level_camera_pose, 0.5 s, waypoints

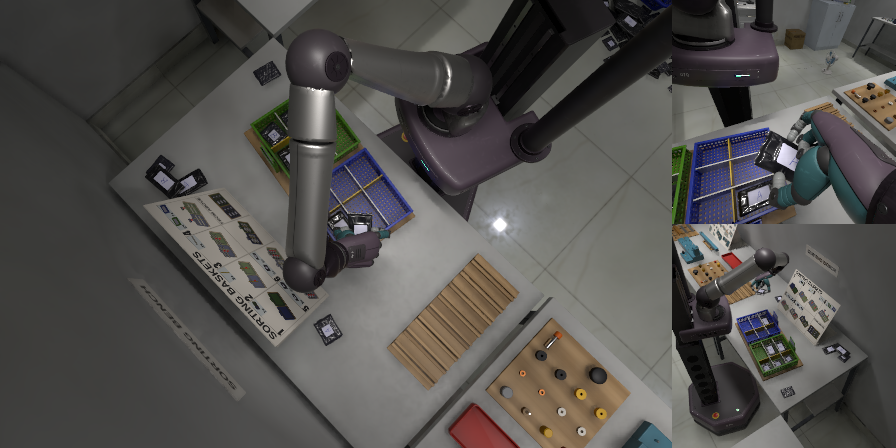R 54 976 154, -1 89 46, 100 3 -2, 30, tips 14 16 109, 16 77 109, 7 45 63, -10 43 56, -22 41 51. Base. Camera 1972, 0 99 16, 100 0 0
R514744288499589546600503498030t500500500i500500500m500500500r500500500l500500500 B500500500

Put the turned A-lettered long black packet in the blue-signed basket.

R518753306469582547584500555015t501509499i501491497
